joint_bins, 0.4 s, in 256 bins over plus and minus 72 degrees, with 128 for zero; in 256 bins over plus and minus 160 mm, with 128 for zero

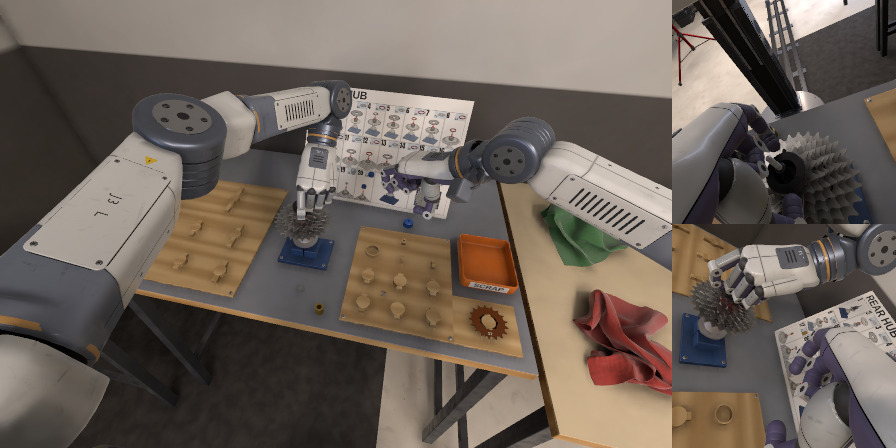R joints 79 34 -77 96 81 -49 0, 590 -5 196, 10 18 -98, 49 85 21, 30, tips 16 16 107, 16 79 108, 6 44 75, -10 40 66, -21 39 60. L joints 93 12 -114 38 124 -115 -139, 589 197 143, -5 20 -98, 98 21 0, 28, tips 17 -17 107, 17 -77 108, 6 -43 68, -10 -42 60, -22 -41 55. Torso joints 702. Base. Head 13 45. Camera 129 17 589, 68 16 -71, 23 -97 0

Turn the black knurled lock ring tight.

129 128 127 128 129 128 128 81 128 128 128 128 128 128 128 128 128 128 128 128 128 128 128 130 151 133 148 152 162 193 72 128 128 128 128 129 128 128 127 130 128 130 131 128 128 130 127 128 128 128 128 128
